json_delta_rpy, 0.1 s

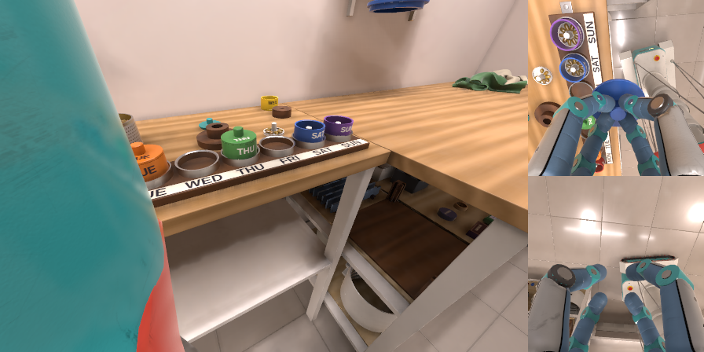R 241 -622 103, 1 1 -100, -65 76 0, 30, tips 0 -22 123, 22 0 123, 0 21 123, -22 0 123. L 406 208 227, 0 0 -100, 51 -86 0, 10, tips 0 13 123, 11 0 123, 0 -10 123, -12 0 123. Base. Head 54 34. Camera 129 71 174, 49 66 -56, 80 -59 0

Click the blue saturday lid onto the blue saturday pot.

{"right": {"grip": 0.24}, "left": {"position": {"x": 2.1, "y": 2.9, "z": -2.6}, "rotation": {"roll": 0.4, "pitch": -0.2, "yaw": 4.1}, "grip": 0.00}}
